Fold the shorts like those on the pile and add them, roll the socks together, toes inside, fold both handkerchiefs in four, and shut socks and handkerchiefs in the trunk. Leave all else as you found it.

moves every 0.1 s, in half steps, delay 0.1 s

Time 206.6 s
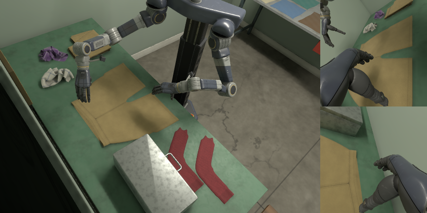C553 R425749448500600500510500400096t515488623i521606624m504606625r487607622l472604602e446724547 L530764467479597507593522472096t515512623i521394624m504394625r487393622l472396602e625755481

B528517551
B522512539
B514508526
B506504511
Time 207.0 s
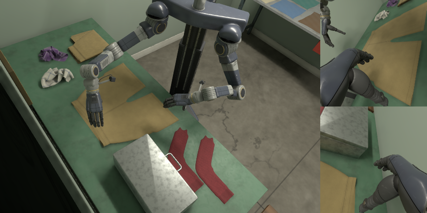C553 R444749415500600501524501403096t515488623i521606624m504606625r487607622l472604602e451724513 L545764449478597504596523486096t515512623i521394624m504394625r487393622l472396602e638755477

hold
hold
hold
hold
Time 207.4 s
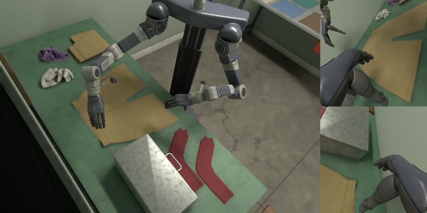C553 R445749415500600500525500403096t515488623i521606624m504606625r487607622l472604602e452724509 L545764450478597503596522486096t515512623i521394624m504394625r487393622l472396602e640755477

hold
hold
hold
hold
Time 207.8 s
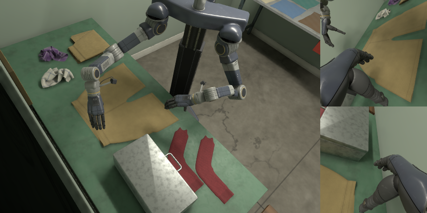C553 R445749414500600500525500403096t515488623i521606624m504606625r487607622l472604602e452724509 L545764449478597503597522487096t515512623i521394624m504394625r487393622l472396602e640755477

hold
L501500502
R501508502e502508496 L501508502e500508497
R501524502e500524497 L501524502e500524497
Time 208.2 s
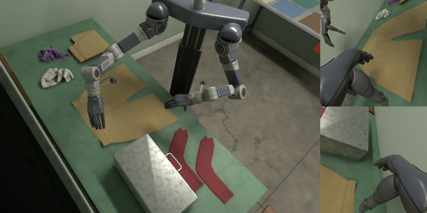C553 R445749414500600500525500403096t515488623i521606624m504606625r487607622l472604602e452724509 L545764449478597503597522487096t515512623i521394624m504394625r487393622l472396602e640755477

R501538502e500536497 L501538502e499538498
R501544502e502542499 L501544502e498544501
R501542502e502542496 L501544502e500542500
R501532502e500536497 L501534502e501536494
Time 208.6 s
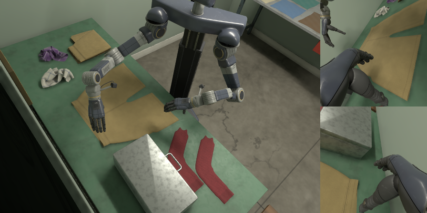C553 R445758414500600500525500403096t515488623i521606624m504606625r487607622l472604602e452731509 L545773449478597503597522487096t515512623i521394624m504394625r487393622l472396602e639762477

R502516503e499520496 L501516502e499522493
R502502503
hold
hold
